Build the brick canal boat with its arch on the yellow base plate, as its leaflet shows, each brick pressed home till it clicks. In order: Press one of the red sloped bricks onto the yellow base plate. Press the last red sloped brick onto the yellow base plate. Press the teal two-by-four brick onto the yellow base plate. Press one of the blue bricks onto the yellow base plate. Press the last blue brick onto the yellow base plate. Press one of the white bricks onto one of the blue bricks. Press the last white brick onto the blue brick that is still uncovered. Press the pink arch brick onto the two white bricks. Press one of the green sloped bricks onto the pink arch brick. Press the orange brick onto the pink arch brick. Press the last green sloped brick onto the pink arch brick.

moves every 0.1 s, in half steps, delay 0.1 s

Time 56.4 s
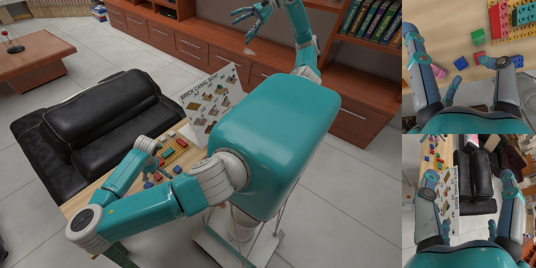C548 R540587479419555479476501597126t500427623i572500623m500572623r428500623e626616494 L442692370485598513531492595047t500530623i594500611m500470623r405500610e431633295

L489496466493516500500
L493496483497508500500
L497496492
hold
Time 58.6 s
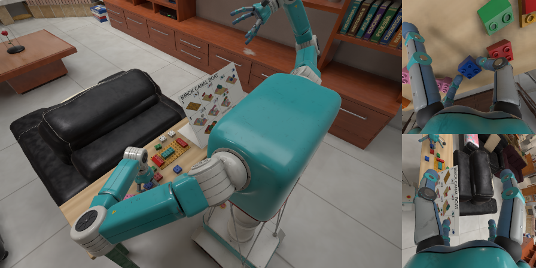C548 R540587479419555479476501597126t500427623i572500623m500572623r428500623e626616494 L438709365500600500545500589035t500523623i594500611m500475623r406500610e432637295

Lt500489500m500512500
Lt500491495i501500499m500513494r499500499
Lt500483488i499500501m500526483r501500501
Lt500476481i496500503m500536472r504500503
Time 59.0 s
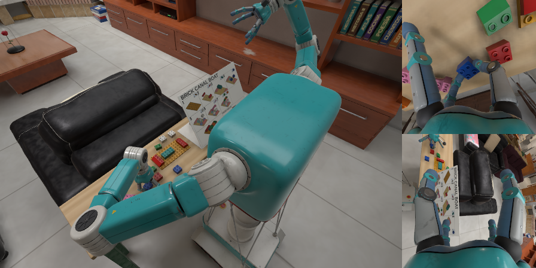C548 R541587479419555479476501597126t500427623i572500623m500572623r428500623e626616494 L438708365500600500545500589027t500518625i594500611m500478625r406500611e432637295

L500494500t500476484i495500504m500534476r506500504
L503472500t500475484i495500504r506500504
L503448505502498503500t500475485i494500504r506500504
L512438524511486512500i496500503r506500504
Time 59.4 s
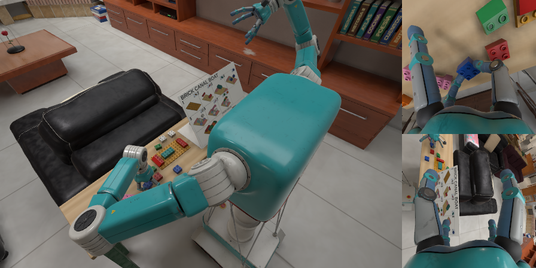C548 R540587479419555479476501597126t500427623i572500623m500572623r428500623e626616494 L438705365500600500545500589025t500518622i588500615m500480622r412500615e431636295

L522438548521472519500
L530448567531462522500i497500502r506500503
L535462578535456519500i499500501r505500503
L537470587531450505500
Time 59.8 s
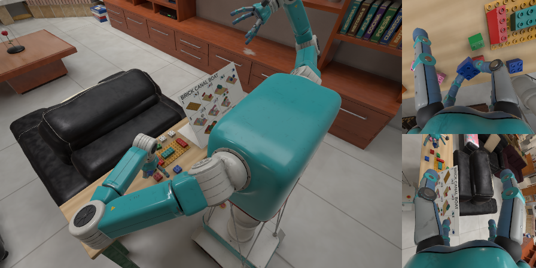C548 R540587479419555479476501597126t500427623i572500623m500572623r428500623e626616494 L443693377484597516525488596025t500518622i584500618m500480622r419500619e430635298

L536474592525444490500r504500502
L537480597522440482500
L538488596518440477500
L538498596513442476500
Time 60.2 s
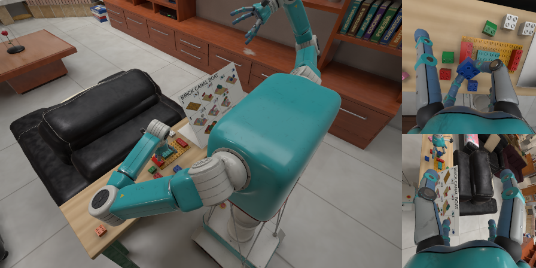C548 R540587479419555479476501597126t500427623i572500623m500572623r428500623e626616494 L450689395482595525488472595025t500518622i584500618m500480622r423500621e432646315

L535506595504444475500
L533510592486450473500
L530512584469458473500
L527520569468468479500
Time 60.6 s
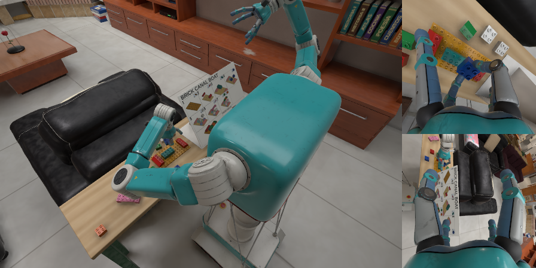C548 R540587479419555480476501597126t500427623i572500623m500572623r428500623e626616494 L457691416490598520445478581025t500518622i584500618m500480622r424500622e439653338

L523530553475476486500
L512528528487488492500
L503518508496496498500
L499512498
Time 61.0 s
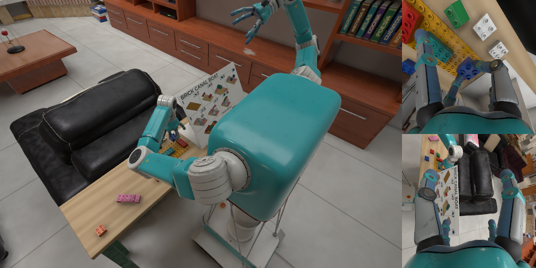C548 R540587479419555479476501597126t500427623i572500623m500572623r428500623e626616494 L462698427500600499430501572025t500518622i584500618m500480622r424500622e448651357

L500510497
hold
L500500500
hold
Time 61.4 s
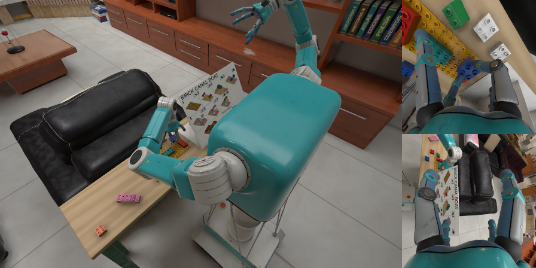C548 R540587479419555479476501597126t500427623i572500623m500572623r428500623e626616494 L462700427500600500430500571025t500518622i584500618m500480622r424500622e448652357

hold
hold
L495502496
L491506494500498500500
